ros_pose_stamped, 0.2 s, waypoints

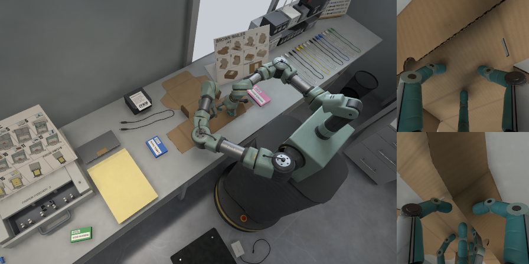R 478 7 35, 16 -1 -99, -41 91 -8, 42, tips 0 -30 133, 25 13 127, -25 14 132. L 549 115 15, 0 -1 -100, 9 100 -1, 66, tips 0 39 144, 38 -21 144, -35 -17 144. Base. Camera 102 771 1190, 28 -40 -87, -67 -73 12
right_pose: {position: {x: 0.4785, y: 0.0067, z: 0.0352}, orientation: {x: -0.215, y: 0.973, z: -0.023, w: 0.079}}
right_gripper: {position: 0.0424}
right_thumb: {thumb_x: 0.0000, thumb_y: -0.0300, thumb_z: 0.1327}
right_index: {index_x: 0.0252, index_y: 0.0129, index_z: 0.1272}
right_middle: {middle_x: -0.0254, middle_y: 0.0145, middle_z: 0.1321}
left_pose: {position: {x: 0.5494, y: 0.1147, z: 0.0153}, orientation: {x: -0.047, y: -0.999, z: 0.005, w: 0.000}}
left_gripper: {position: 0.0655}
left_thumb: {thumb_x: 0.0000, thumb_y: 0.0393, thumb_z: 0.1441}
left_index: {index_x: 0.0385, index_y: -0.0212, index_z: 0.1445}
left_middle: {middle_x: -0.0350, middle_y: -0.0173, middle_z: 0.1443}
base: {forward: 0.0000, left: 0.0000, turn_left: 0.000}

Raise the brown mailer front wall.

right_pose: {position: {x: 0.4842, y: 0.0051, z: 0.0260}, orientation: {x: -0.213, y: 0.973, z: -0.028, w: 0.085}}
right_gripper: {position: 0.0410}
right_thumb: {thumb_x: 0.0000, thumb_y: -0.0305, thumb_z: 0.1327}
right_index: {index_x: 0.0222, index_y: 0.0129, index_z: 0.1346}
right_middle: {middle_x: -0.0254, middle_y: 0.0147, middle_z: 0.1325}
left_pose: {position: {x: 0.5486, y: 0.1160, z: -0.0002}, orientation: {x: -0.049, y: -0.999, z: -0.001, w: -0.002}}
left_gripper: {position: 0.0699}
left_thumb: {thumb_x: 0.0000, thumb_y: 0.0423, thumb_z: 0.1459}
left_index: {index_x: 0.0390, index_y: -0.0220, index_z: 0.1465}
left_middle: {middle_x: -0.0358, middle_y: -0.0211, middle_z: 0.1455}
base: {forward: 0.0005, left: 0.0005, turn_left: 0.000}
